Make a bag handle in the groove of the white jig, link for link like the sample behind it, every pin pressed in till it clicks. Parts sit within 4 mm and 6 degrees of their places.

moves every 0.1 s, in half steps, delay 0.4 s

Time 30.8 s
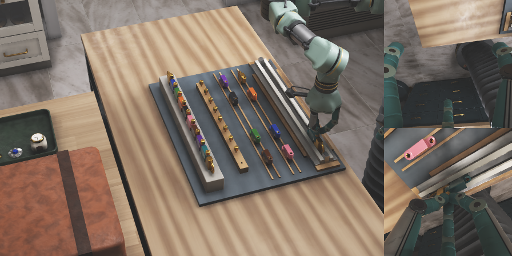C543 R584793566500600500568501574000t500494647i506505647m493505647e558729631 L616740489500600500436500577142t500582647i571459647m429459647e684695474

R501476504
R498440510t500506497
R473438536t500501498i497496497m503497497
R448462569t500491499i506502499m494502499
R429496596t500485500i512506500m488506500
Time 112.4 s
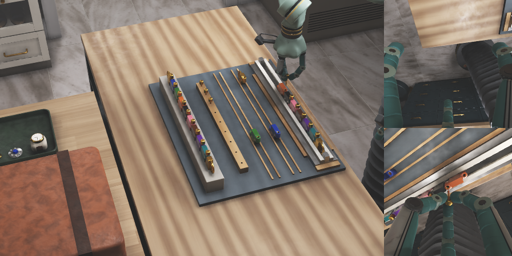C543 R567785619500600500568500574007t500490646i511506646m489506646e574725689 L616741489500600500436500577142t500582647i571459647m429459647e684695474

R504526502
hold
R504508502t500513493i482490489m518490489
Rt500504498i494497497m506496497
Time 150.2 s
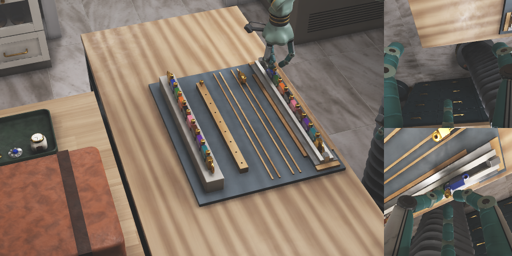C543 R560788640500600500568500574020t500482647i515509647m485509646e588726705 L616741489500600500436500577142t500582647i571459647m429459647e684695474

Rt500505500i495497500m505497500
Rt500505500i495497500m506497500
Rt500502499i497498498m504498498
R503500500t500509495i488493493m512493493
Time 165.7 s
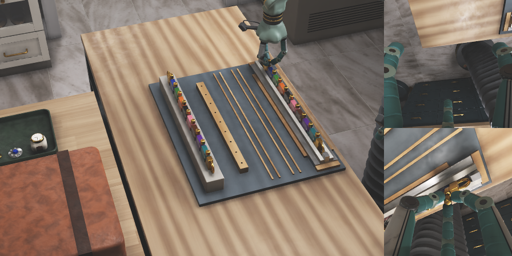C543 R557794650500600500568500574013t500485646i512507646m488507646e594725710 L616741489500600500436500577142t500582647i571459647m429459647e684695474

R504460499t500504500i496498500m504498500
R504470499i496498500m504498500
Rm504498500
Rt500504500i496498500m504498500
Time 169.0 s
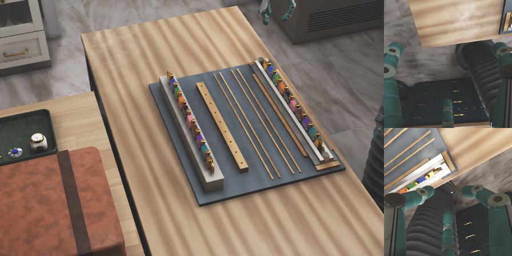C543 R559763667500600500568500574052t500466647i529517647m471517647e605722717 L616740489500600500436500577142t500582647i571459647m429459647e684695474

hold
hold
hold
hold
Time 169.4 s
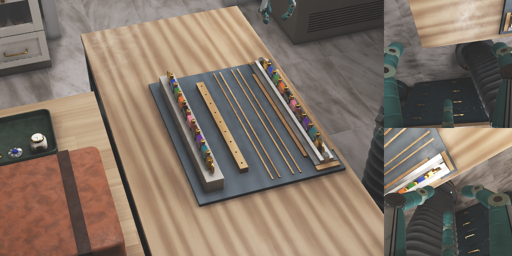C543 R560762667500600500568500574052t500466647i529517647m471517647e606722717 L616741489500600500436500577142t500582647i571459647m429459647e684695474

hold
hold
hold
hold
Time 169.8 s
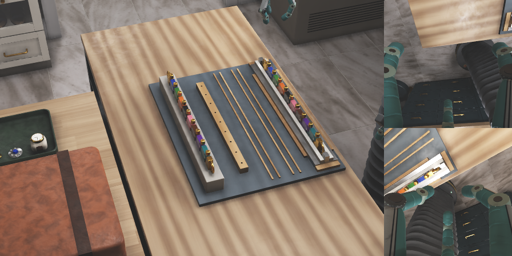C543 R560762667500600500568500574052t500466647i529517647m471517647e606722717 L616741489500600500436500577142t500582647i571459647m429459647e684695474

done
